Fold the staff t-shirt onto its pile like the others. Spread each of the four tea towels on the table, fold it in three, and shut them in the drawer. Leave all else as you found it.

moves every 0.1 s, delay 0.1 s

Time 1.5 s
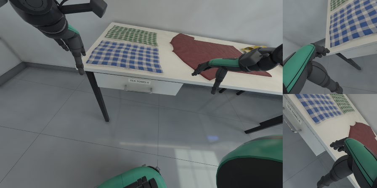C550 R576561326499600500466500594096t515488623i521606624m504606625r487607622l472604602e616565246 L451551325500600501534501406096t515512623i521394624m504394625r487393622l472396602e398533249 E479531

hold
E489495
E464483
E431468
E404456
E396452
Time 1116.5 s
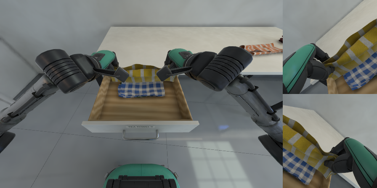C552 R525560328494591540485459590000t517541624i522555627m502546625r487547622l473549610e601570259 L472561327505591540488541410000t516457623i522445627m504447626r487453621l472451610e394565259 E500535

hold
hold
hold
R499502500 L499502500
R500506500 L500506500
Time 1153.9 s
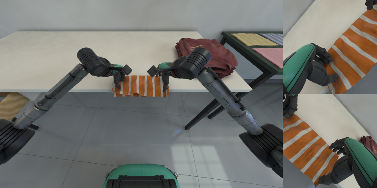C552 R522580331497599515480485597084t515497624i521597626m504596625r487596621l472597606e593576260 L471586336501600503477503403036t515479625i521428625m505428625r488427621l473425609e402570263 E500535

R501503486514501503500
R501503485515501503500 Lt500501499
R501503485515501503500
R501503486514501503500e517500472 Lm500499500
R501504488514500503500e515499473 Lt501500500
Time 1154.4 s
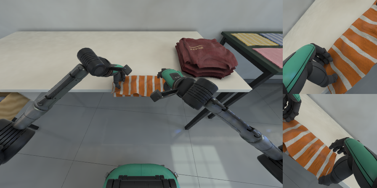C552 R523581325493591540484459590085t515497624i521597625m504597625r487597621l472597606e601578246 L472586336501600504477504403036t515479624i521428625m504428625r488427621l473425609e402570263 E500535

R501505490515501503500e512500472
R501509491515501502500e509503471
R500511492515501502500
R501515493514501503500 Lt501500501
R501516494514500503500
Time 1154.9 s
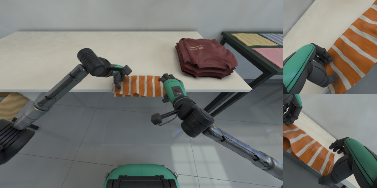C552 R524585321490577562488437576085t515497624i521597625m504597625r487597621l472597606e606579231 L472586336501600503477504403036t515479624i521428625m504428625r488427621l473425609e402570263 E500535

R501517495514500502500
R500516496512501502500
R500512498509501501500
R500507499506500501500
R500504500
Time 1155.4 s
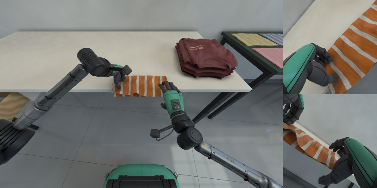C552 R524591320488565575490424564085t515497624i521597625m504597625r487597621l472597606e605582222 L472586336501600503477503403035t515479625i521428625m504427625r488427621l473425609e402570263 E500535

hold
Lm500500501
hold
Rt500498500i500502500m500502500r500502500l500502499
R500500502t500497500m500503500r500503500
R499500504i500502500l500502499 Lt501500500
R498501509
R497502513
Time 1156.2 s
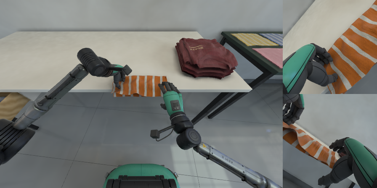C552 R523592321488564576490423563090t515494624i521599625m504599625r487600621l472599605e604583222 L472586337501600503477503403035t515479625i521428625m504428625r488427621l473425609e402570263 E500535

R497502517
R497501518 Lt501500499
R497500519e494504514
R498500518e494503514
R498500518e494503513
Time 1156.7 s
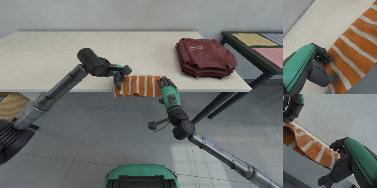C552 R522593329488564576490423563091t515494624i521599625m504599625r487600621l472600605e600585228 L472586336501600504477504403035t515479624i521428625m504428625r488427621l473425609e402570263 E500535

R498499516e494503511
R499499512e495502508 Lt500500501m500499500
R500500507e497501505
R500500504e499501503
Re499500501
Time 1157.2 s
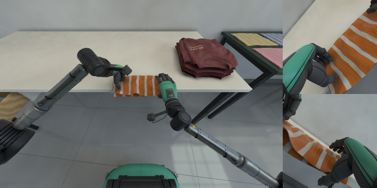C552 R521593335488564576490423563091t515494624i521599625m504599625r487600621l472600605e598586232 L472586336501600504477504403035t515479624i521428625m504427625r488427621l473425609e402570263 E500535

hold
hold
hold
hold
R500499498t500506500i500495500m500495500r500494500l500498501 Lt500501500
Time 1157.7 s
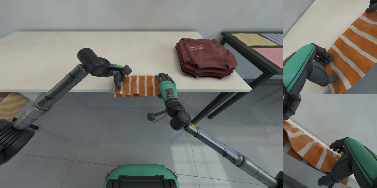C552 R521593336488564576490423563091t515494624i521599625m504599625r487600621l472600605e598586232 L472586336501600503477503403035t515478624i521428625m504427625r488427621l473425609e402570263 E500535

R500499497t500512500i500490500m500490500r500489500l500494503 Lm500500501
R500498496t500513500i500489500m500488500r500487500l500492503
R500498496t500512500i500489500m500488500r500487500l500491503
R500497496t500512500i500489500m500488500r500487500l500491502
R500497496t500512500i500489500m500488500r500488500l500488501
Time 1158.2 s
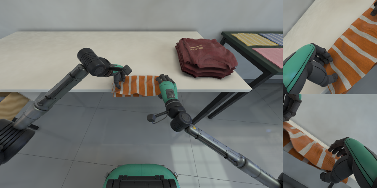C552 R521592334488564576490423563057t515511624i521583626m504583625r487581621l472588609e599586231 L472586336501600503477503403035t515479624i521428625m504428625r488427621l473425609e402570263 E500535

R501497495t500506500i500488500m500488500r500488500l500487500
R501495495t500499500r500496500
R500494495t501509499i500496499m500499499r500498500l500494500
R500495495t501524496i500492498m500497498r500498500l500495500
R500497495t501518498i500495499m500498499r500496500l500495500
